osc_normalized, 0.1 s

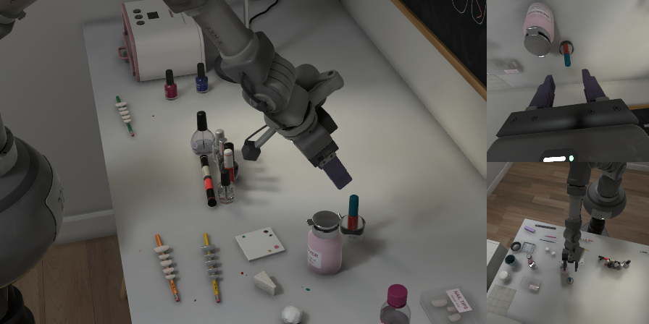R 616 -111 915, 49 9 -86, -18 98 0, 54. Camera 249 -1151 1709, 17 80 -58, 97 -23 -4

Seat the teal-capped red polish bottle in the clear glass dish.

done
